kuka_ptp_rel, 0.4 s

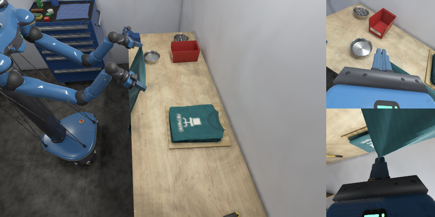R joints -2 49 91 -13 -89 10, 783 -240 1141, 77 -19 -61, 24 97 0, 2. L joints -8 48 89 -23 -83 -155, 792 199 1139, 80 28 -53, 39 -92 10, 2. Torso joints 600. Base. Camera 770 -1011 1991, 10 57 -81, 99 -14 3

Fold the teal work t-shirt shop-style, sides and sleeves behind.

R: PTP_REL {A1 -0.05, A2 1.29, A3 -9.39, A4 -0.73, A5 2.50, A6 3.11}
R: GRIP(3.0)
L: PTP_REL {A1 -0.35, A2 1.70, A3 -10.07, A4 -2.08, A5 2.40, A6 2.60}
L: GRIP(0.0)
